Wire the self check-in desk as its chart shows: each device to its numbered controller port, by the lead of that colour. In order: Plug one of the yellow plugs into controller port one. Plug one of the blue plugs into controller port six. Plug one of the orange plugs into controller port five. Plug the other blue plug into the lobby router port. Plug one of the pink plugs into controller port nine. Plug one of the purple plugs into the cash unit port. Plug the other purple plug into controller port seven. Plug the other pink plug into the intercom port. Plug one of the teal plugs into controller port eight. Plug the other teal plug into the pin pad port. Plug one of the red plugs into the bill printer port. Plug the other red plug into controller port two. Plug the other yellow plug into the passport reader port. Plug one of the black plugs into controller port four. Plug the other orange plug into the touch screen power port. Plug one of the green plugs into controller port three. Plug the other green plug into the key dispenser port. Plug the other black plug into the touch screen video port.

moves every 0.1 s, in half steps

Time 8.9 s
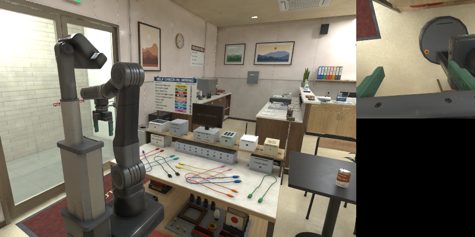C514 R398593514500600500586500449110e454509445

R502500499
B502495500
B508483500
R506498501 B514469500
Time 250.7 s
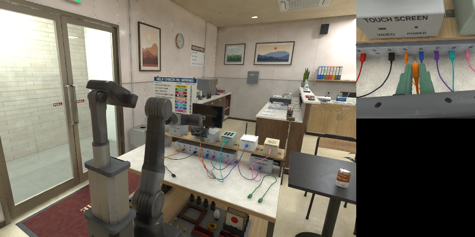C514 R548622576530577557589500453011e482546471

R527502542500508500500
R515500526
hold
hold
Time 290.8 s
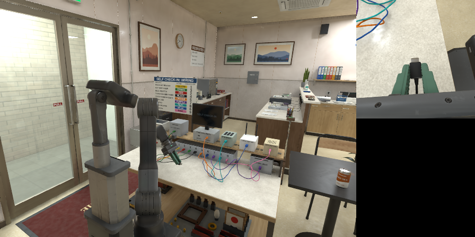C514 R506645531556576468451500413019e468547476

R518490510500462500500
R518490510502462499500
R517492509500464500500
R515490510501464502500
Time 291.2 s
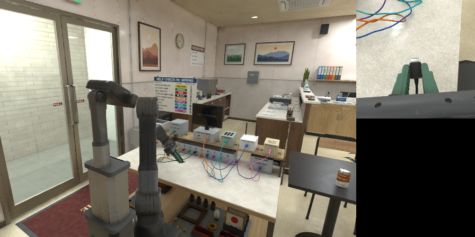C514 R510643534563576485478499403019e469545468

R516490511501462502500
R515490510502462499500
R515492510500462500500
R513492511500462500500
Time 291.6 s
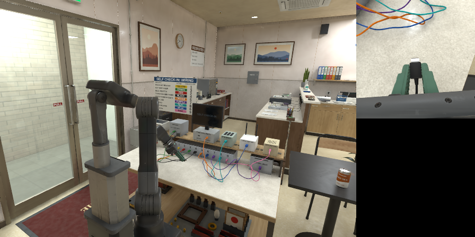C514 R513641536564577503506499400019e470544460

R513492511500462500500
R513490511500462500500
R516488519501464502500
R516484528501464502500
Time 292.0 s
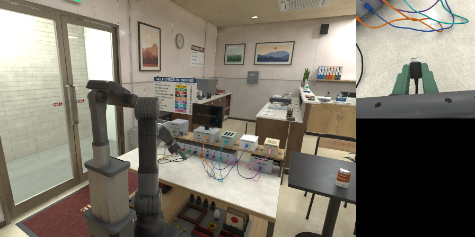C514 R516639539560577521534500406019e471543452

R522478545500462500500
R525472562500462500500
R529470578500462500500
R532466586500462500500
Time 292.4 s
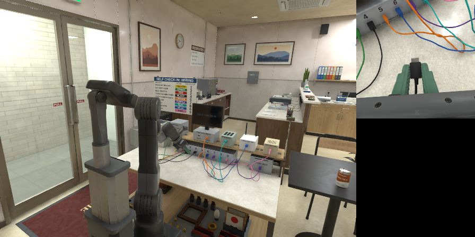C514 R522633552552577537559500419019e472543454

R531464588501462502500
R531462588501464502500
R531462588500464500500
R532466586500466500500
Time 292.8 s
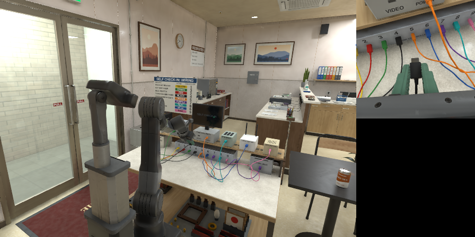C514 R529626572539578549579500438019e475544464

R532476581500472500500
R531486572500482500500
R530494559500492500500
R526498545500496500500
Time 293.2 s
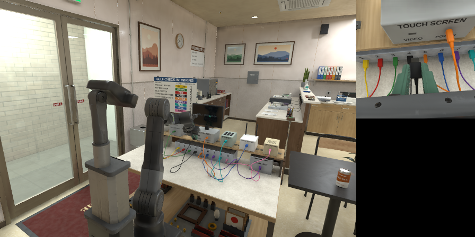C514 R535622588531578554587500450019e479548477

R515498526
hold
hold
hold
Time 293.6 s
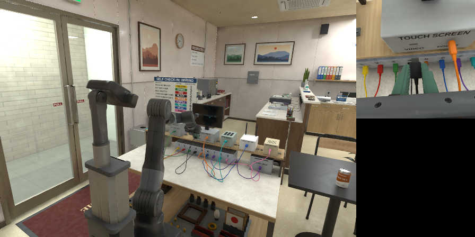C514 R537622591531578555587500451019e481549480

R505498509502500499500
R511498519503500498500
R513498522
R511498519503500498500
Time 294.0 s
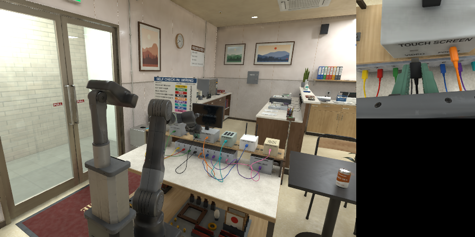C514 R539622595531577555587500451019e482550483

R510496517
R509498516
R510502517
R511504519
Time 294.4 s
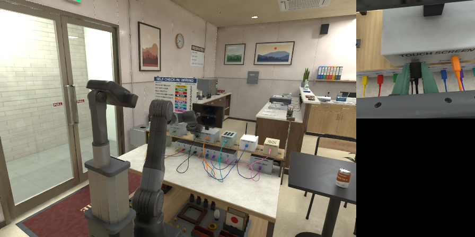C514 R541622598532577556587500451019e483551487

hold
R506506510
hold
hold
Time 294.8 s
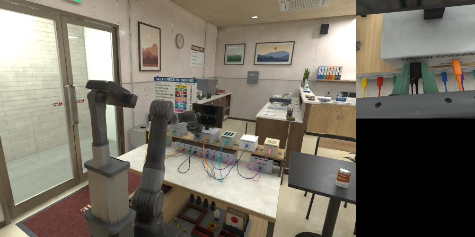C514 R542622599532576556587500451019e483552488

R500502500
R497500495
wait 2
R499500494498500501512
hold
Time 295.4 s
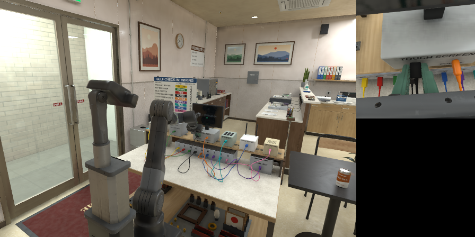C514 R542622599532576557587500451019e483551487

hold
hold
R497498495
hold
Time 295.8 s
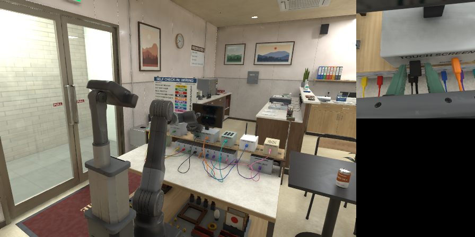C514 R541622599532576556587500451031e483551487

R497496495
R487486478
R476472456
R465466437500500500503
